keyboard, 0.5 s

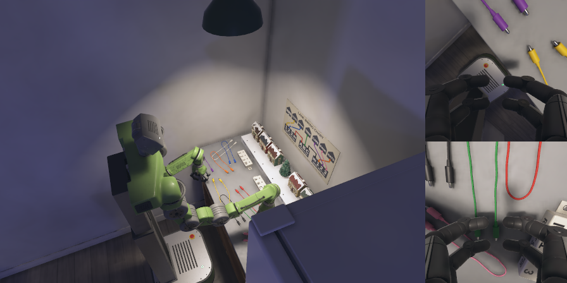R 208 1486 808, -9 99 -7, 79 12 60, 18, tips 18 -17 131, 18 17 130, -18 17 130, -18 -16 131. L -176 1479 1109, 1 100 0, 94 -1 -33, 18, tips 18 17 131, 18 -17 131, -18 -17 130, -18 17 131. Base. Camera 1532, -5 71 70, 100 7 0

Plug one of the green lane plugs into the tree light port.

R> a4 f12 s3 e1 x1 L> x1
